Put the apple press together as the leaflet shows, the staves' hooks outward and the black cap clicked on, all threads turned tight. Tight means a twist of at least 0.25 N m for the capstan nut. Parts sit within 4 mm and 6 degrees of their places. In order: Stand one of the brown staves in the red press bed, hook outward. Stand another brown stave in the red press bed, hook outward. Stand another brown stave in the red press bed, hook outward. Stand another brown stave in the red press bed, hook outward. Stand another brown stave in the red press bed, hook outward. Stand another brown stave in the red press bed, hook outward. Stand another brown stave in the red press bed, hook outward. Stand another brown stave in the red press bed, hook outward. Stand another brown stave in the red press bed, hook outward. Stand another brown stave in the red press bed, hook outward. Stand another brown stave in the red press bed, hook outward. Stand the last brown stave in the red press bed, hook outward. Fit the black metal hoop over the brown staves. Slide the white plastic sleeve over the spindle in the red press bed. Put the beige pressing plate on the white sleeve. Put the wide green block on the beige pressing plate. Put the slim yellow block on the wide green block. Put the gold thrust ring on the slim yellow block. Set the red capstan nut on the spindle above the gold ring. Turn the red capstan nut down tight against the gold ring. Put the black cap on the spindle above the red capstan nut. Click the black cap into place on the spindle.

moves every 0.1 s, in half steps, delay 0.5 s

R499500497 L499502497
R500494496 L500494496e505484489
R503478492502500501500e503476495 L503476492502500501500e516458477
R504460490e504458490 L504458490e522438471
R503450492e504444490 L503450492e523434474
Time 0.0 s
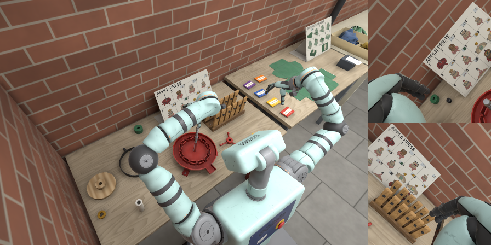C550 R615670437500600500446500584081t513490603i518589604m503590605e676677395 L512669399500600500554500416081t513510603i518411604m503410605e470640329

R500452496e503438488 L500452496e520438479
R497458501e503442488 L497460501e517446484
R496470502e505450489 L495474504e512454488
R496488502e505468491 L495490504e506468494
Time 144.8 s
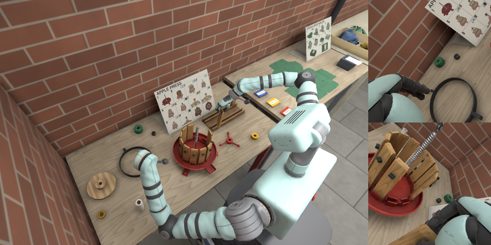C550 R555718451498600500406498465007t513528604i517547606m504548605e646655451 L460712366500600500543500410081t513510603i518411604m503410605e490722301

R466504461499470501500e447528495
R482514478499484501500e469532499
R495524493e490528502
R501518499501500501500e499514501
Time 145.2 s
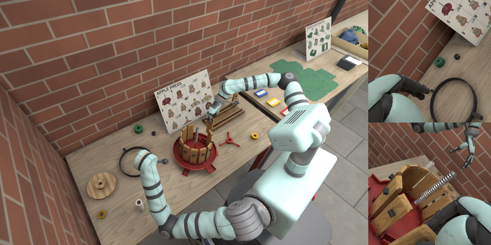C550 R539715435499600499427498432007t513528604i517547606m504548605e626659452 L460712366500600500543500410081t513510603i518411604m503410605e490722301

hold
hold
hold
hold
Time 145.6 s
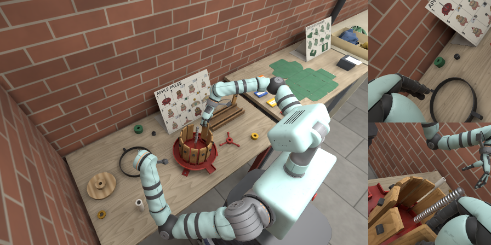C550 R534718430499600497438497422007t513528604i517547606m504548605e619665451 L459712366500600500543500410081t513510603i518411604m503410605e490722301

R503502500
R506502500
hold
hold
hold
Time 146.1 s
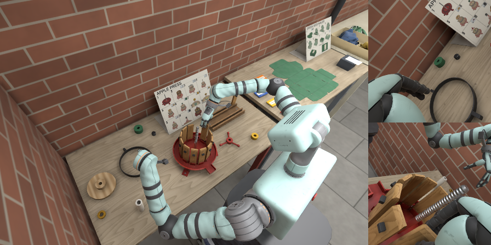C550 R534719430498600498438498422007t513528604i517547606m504548605e619666452 L460712366500600500543500410081t513510603i518411604m503410605e490722301

R501504499499502499500
R501508499500504497500
R501510499500504497500
R501510499
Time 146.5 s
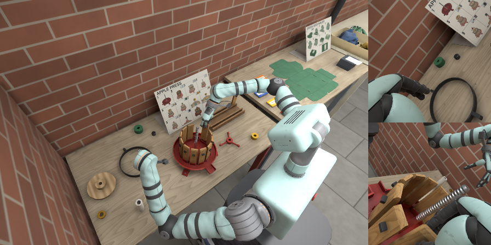C550 R535719430498600498438498422007t513528604i517547606m504548605e619666452 L460712366500600500543500410081t513510603i518411604m503410605e490722301

R501512499500502500500
R501512499
R501512499
R501510499
